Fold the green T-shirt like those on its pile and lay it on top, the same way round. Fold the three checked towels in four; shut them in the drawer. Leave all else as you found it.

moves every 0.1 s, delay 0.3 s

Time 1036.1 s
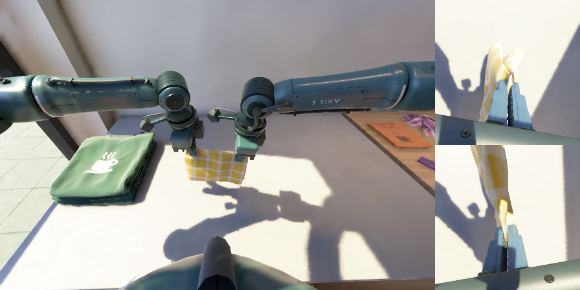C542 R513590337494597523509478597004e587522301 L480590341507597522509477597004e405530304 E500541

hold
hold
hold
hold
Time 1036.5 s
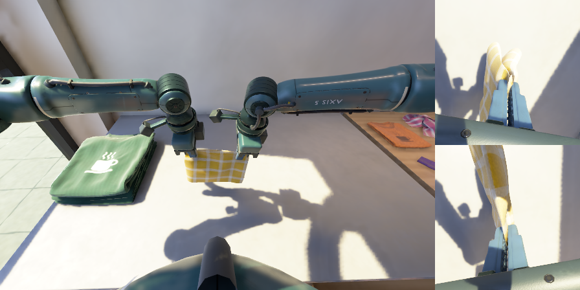C542 R514590339492597523502477597004e588523300 L480590340505597524502476597004e405530304 E500541

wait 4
B498500500
B493501500
B482502501
B470503502
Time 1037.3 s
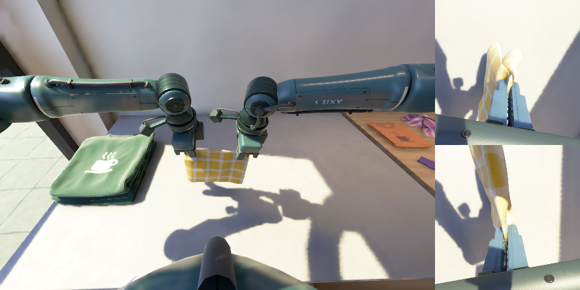C542 R514590339492597523502477597004e588523300 L480590340505597524502476597004e405529304 E500541

B458504503
B449504504
B442505504
B437506504
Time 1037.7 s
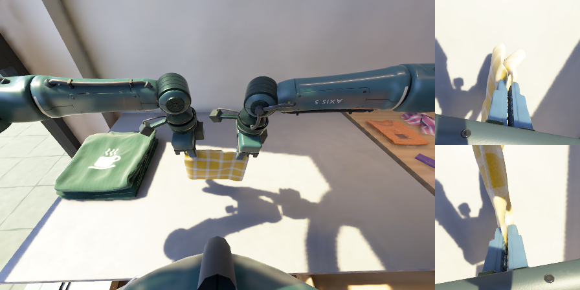C542 R514590339492597523502477597004e588523299 L480590340505597523502477597004e405529304 E500541

B433506504
B432506505
B434506505
B439506504
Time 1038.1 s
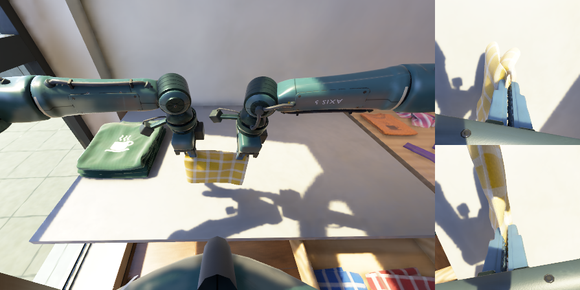C542 R514590339492597523502477597004e588523296 L480590340505597523502476597004e404530300 E500541

B445505503
B453504503
B462504503
B474503502
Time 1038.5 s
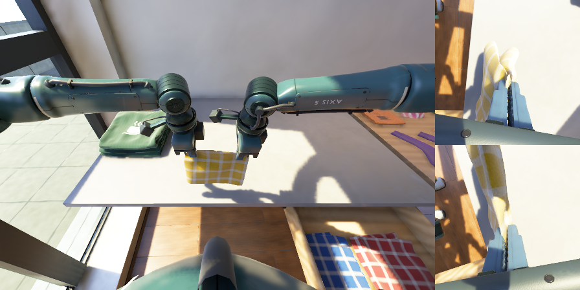C542 R514590339492597523502477597004e588523298 L480589340505597524502476597004e405530302 E500541

B486501501
B494498500
B493493500
B487486500
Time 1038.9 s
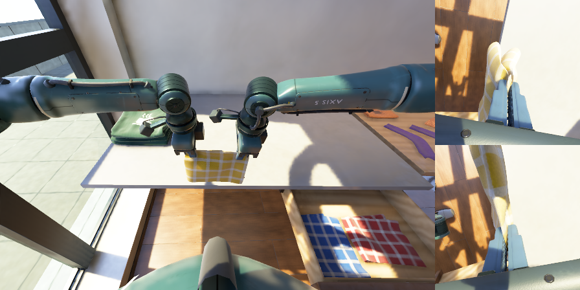C541 R514590339492597524502476597004e588523300 L480589340505597524502476597004e405530305 E500541

B478479500
B471473500
B466469500
B465467500
